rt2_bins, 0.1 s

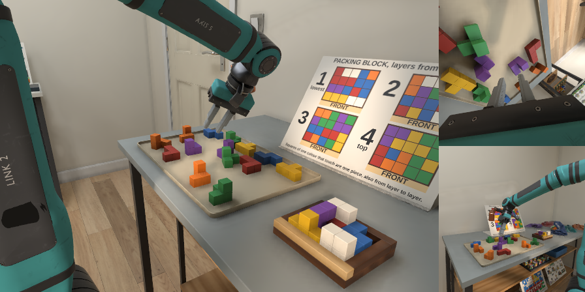R 529 75 91, -16 51 -84, -77 46 43, 28. Camera -19 -463 321, 68 64 -35, 68 -73 0

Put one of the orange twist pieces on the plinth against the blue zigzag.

0 133 137 127 134 121 155 191
